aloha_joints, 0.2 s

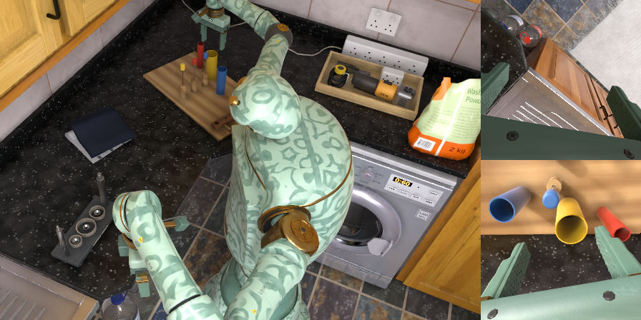R joints 98 120 -82 77 -137 125 -134, 114 -742 191, 0 1 -100, 73 -68 -1, 74. L joints 120 56 -89 120 158 -127 111, 377 238 295, 0 0 -100, 0 100 0, 110. Torso joints 354. Base. Camera 328 776 1256, -16 -65 -75, -99 14 9
[2.098, 0.979, -1.545, 2.091, 2.752, -2.213, 1.942, 1.00, 1.712, 2.090, -1.424, 1.338, -2.387, 2.175, -2.344, 0.67, 0.354, 0.000, 0.000, 0.000]

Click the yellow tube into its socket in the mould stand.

[2.100, 0.979, -1.546, 2.092, 2.753, -2.215, 1.943, 1.00, 1.765, 2.075, -1.507, 1.256, -2.376, 2.098, -2.289, 0.67, 0.354, 0.000, 0.000, 0.001]
